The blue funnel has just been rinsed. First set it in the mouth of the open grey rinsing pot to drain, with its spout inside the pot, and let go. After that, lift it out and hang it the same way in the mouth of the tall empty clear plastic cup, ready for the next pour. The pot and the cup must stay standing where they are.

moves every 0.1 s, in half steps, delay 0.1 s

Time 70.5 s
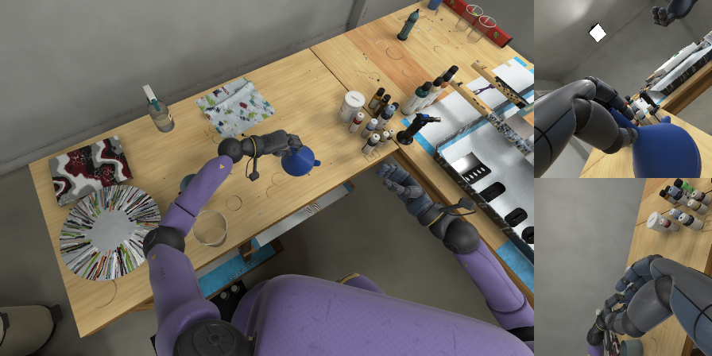C566 R577645310407476530515549586033t517516605i526565606m507565606e652667216 L528676346561577520429564470010t518475605i526449606m507449606e443662269

R460572547497500529500 L511424515505484472500
R458570553496502527500 L508436513504486476500
R461568556496504524500e488442590 L504454508503490485500
R464568558495506521500e470448591 L500472503501494491500
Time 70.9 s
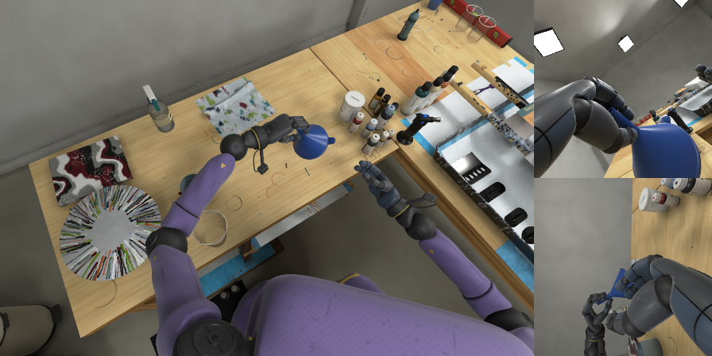C566 R570663323416455532503554584033t517516605i526565606m507565606e644666228 L532659350572562531448578465010t518475605i526449606m507449606e444663270

R458564556495502521500e445460589 L498488499502498494500
R462556551495502518500e430472575 L496496499
R464548541497500515500e424484556 Lt499489497i500507497m500503499
R473536528498502510500e432492541
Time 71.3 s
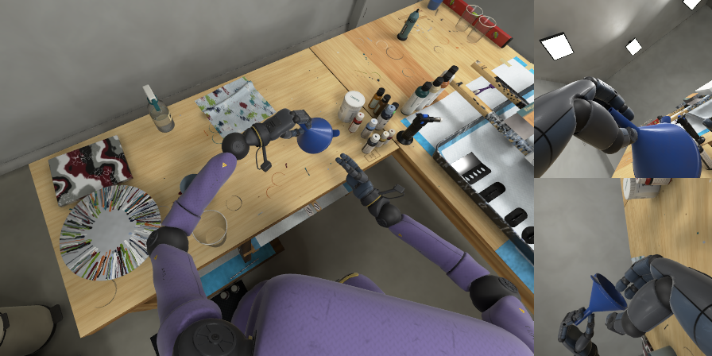C566 R564675335424445535497557582033t517516605i526565606m507565606e634662240 L532656351573560533451580464010t518475605i526449606m507449606e445663270

R480522515498502506500
R489508505
R495502497499500502500
hold
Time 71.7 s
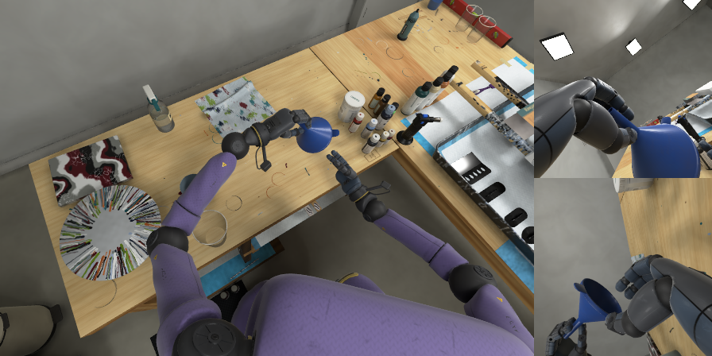C566 R560680340427441535494557582033t517516605i526565606m507565606e624662245 L532656351573559533451580464010t517475605i526449606m507449606e445663270

hold
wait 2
R495500494
R493500493
hold
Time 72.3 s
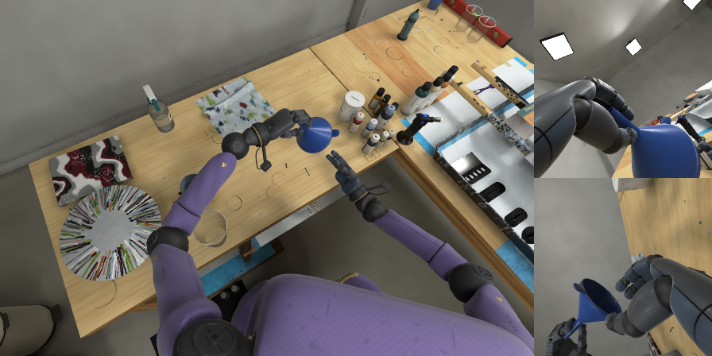C566 R560680340427441535493557582033t517516605i526565606m507565606e624662245 L532656351573560533451580464010t517475605i526449606m507449606e445663270

hold
hold
R492494497
R486488500
R479478502500498503500
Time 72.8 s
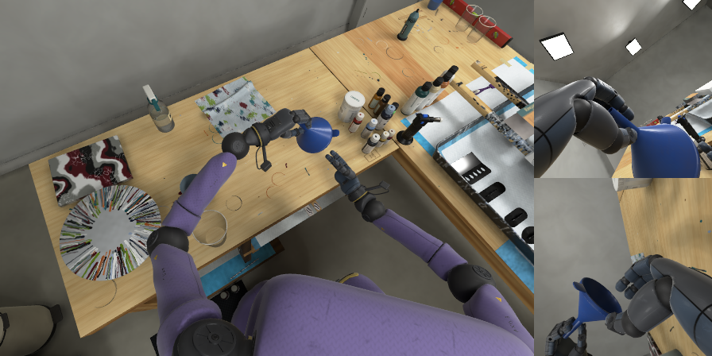C566 R559680340427441535493557582033t517516605i526565606m507565606e623662246 L532656351573560533451580464010t517475605i526449606m507449606e445663270

R474472506502498504500t500505500i500495500m500495500
R470468508
R468470507i500495500m500495500
R472476505499500502500t500504500i500496500m500496500
